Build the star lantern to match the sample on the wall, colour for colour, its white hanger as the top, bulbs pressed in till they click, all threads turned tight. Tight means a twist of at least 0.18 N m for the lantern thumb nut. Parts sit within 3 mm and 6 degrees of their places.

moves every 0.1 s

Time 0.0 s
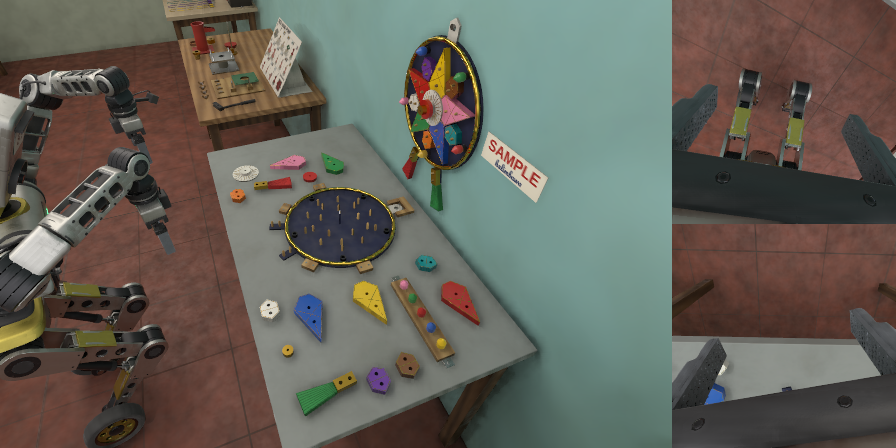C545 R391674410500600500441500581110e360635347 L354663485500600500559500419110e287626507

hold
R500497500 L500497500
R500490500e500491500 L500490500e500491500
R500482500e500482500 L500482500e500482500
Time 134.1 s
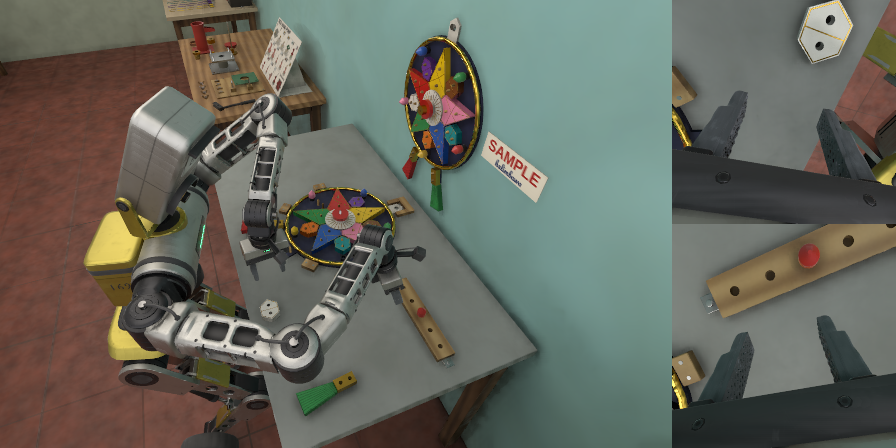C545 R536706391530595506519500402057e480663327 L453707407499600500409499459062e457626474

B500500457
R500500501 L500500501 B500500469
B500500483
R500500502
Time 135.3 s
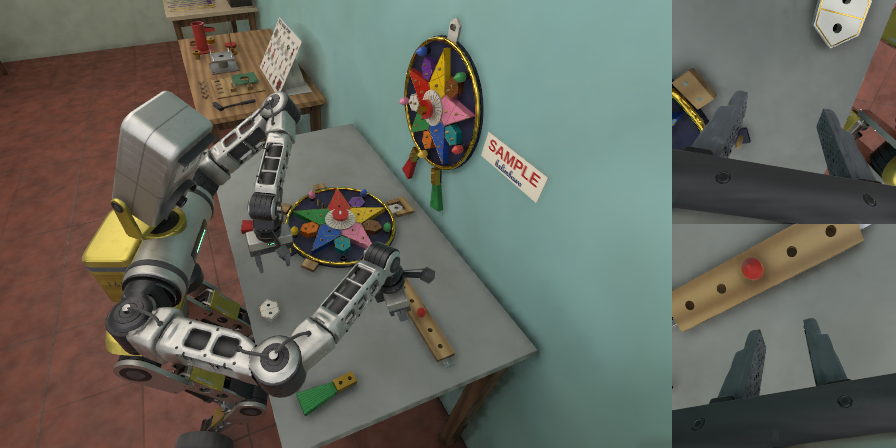C545 R540706380530595505517500401035e475663325 L457706417500600499406500467062e459628486

R524500513500491499500 L512500569e462520571
R525502513500490499500 L512500570e453526568
R524506513500491500500 L511500569501499500500
R521513511500492500500 L509500561
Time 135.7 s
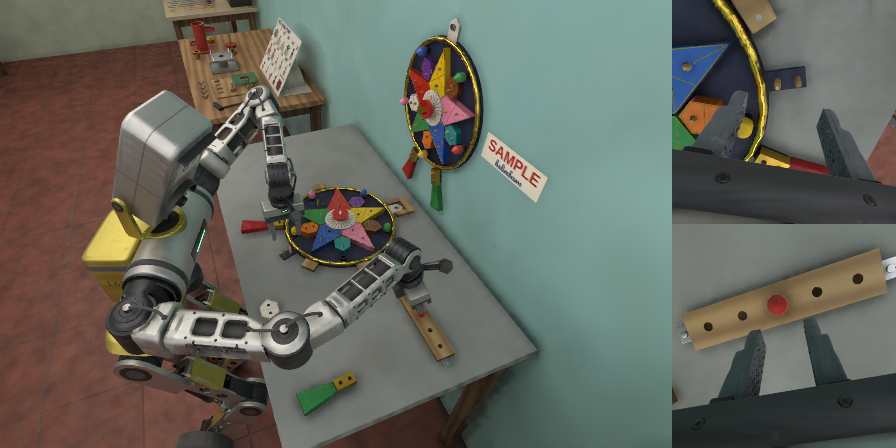C545 R551707386529595509530500405035e477663338 L461707447500600499406500466062e439640516

R517518508500494499500 L508500549
R510517505500496499500 L506500530
R505512502 L503499514
L501499505
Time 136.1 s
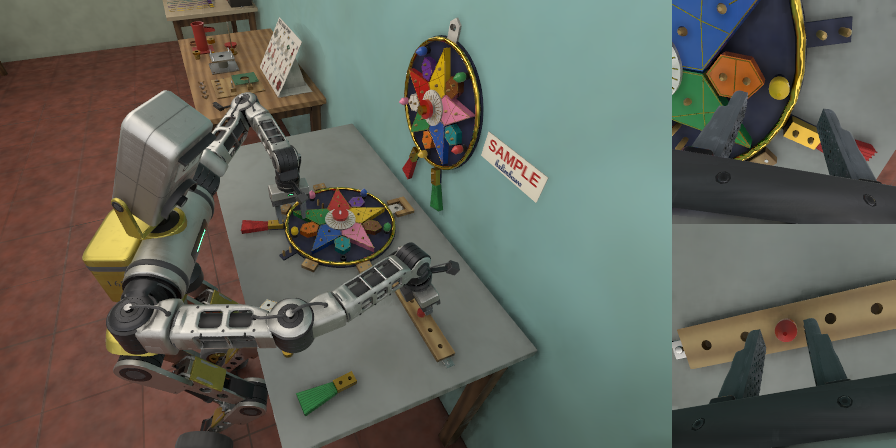C545 R555714388529595511537500407035e478666345 L463707462500600499406500466062e427648525

hold
R500500500 L501500500
hold
hold
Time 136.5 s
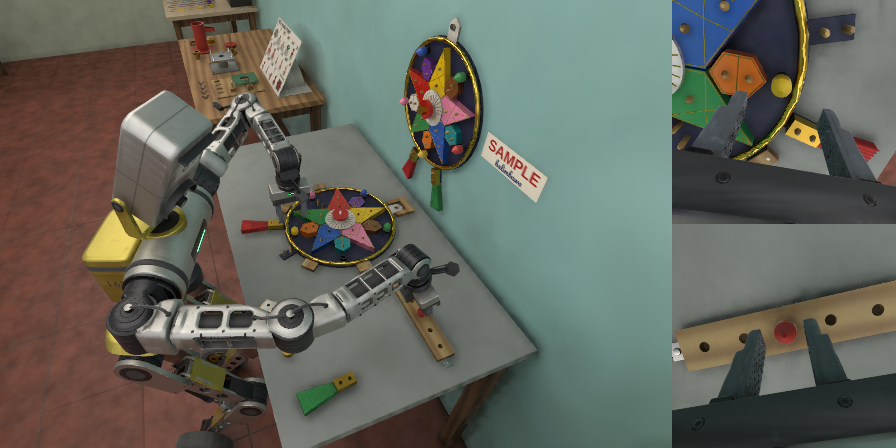C545 R555714388529595511536500407035e478666345 L464707462500600500406500466062e427648524

hold
R500506501
R499512501
R499516501
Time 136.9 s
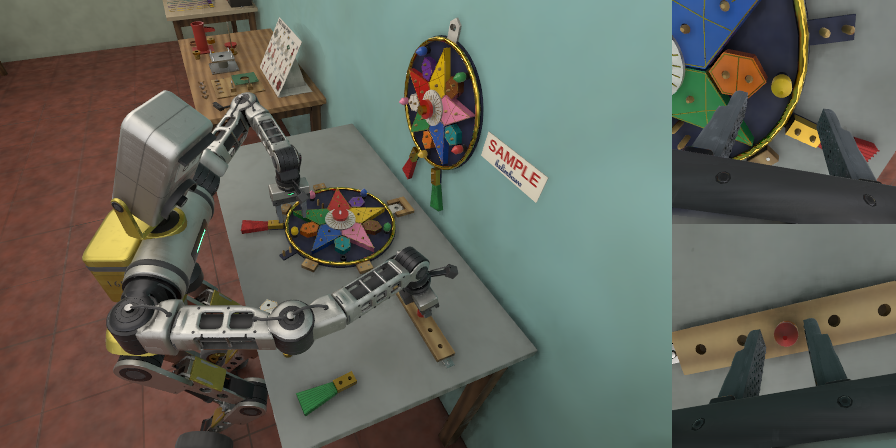C545 R555717389529595511536500407035e478668345 L464707462500600500406500466062e427648524

R500515500
R500514500
R500511500
hold
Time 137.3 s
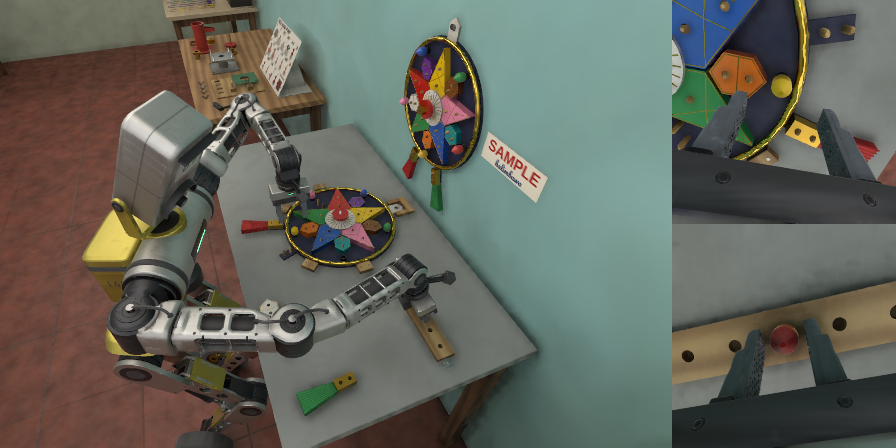C545 R555723389529595511536500407035e478671345 L464707462500600500406500466062e427648524

R500502500
hold
hold
R500500500500500500480
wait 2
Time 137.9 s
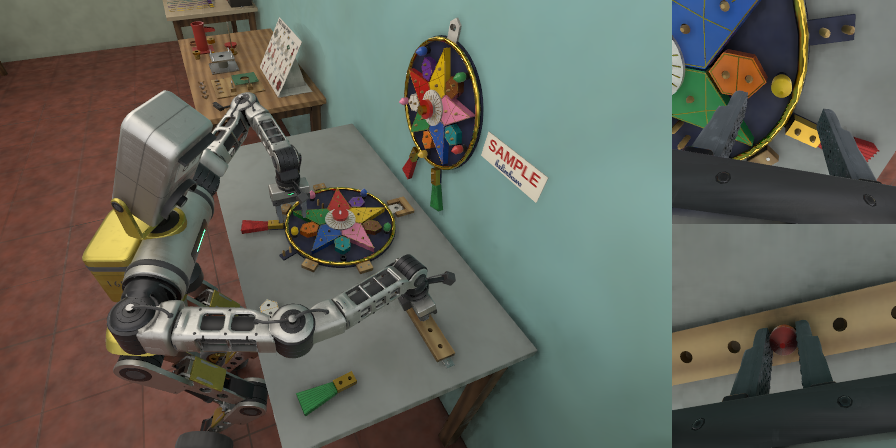C545 R555723389529595511536500407022e478671345 L464707462500600500406500466062e427648524

hold
R500491500
R500477500500500500492
R496470503500497500500
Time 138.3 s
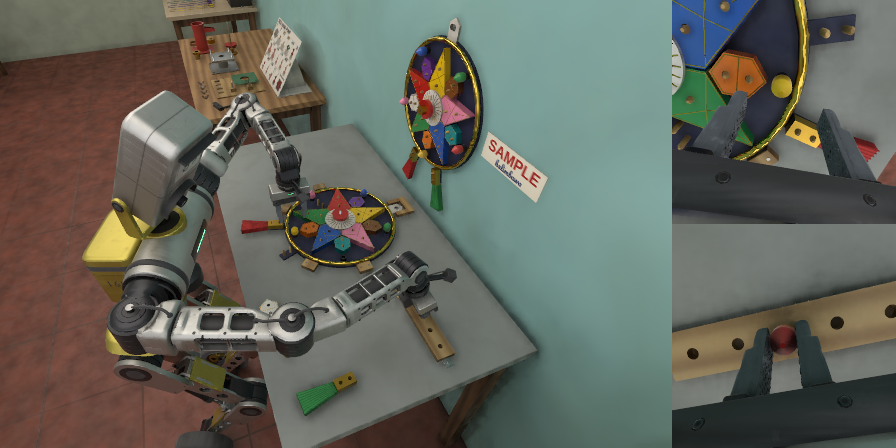C545 R555719389529595511536500407021e478669345 L464707462500600500406500466062e427648524

R490475510500493500500
R480485521500486500500
R467493533500477501500
R458498541500470501500
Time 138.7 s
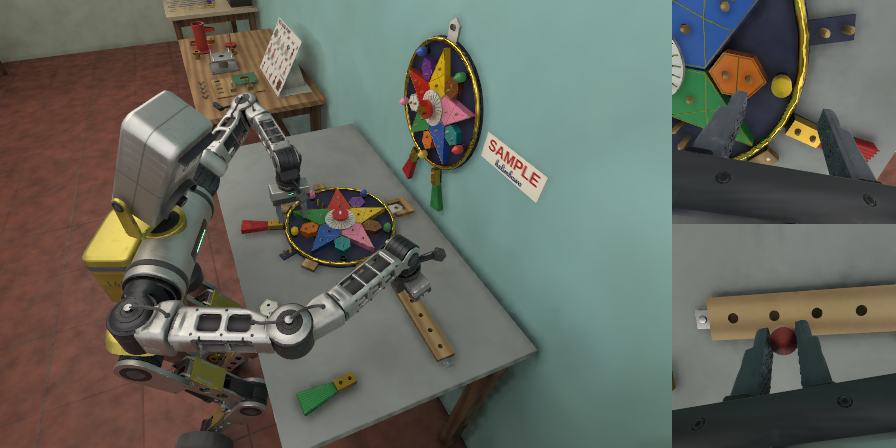C545 R547711397526595517555500417021e478666341 L464707462500600500406500466062e427648524

R454500546501467500500
R452500547501467500500
R452500546500467501500
R452501546500466501500
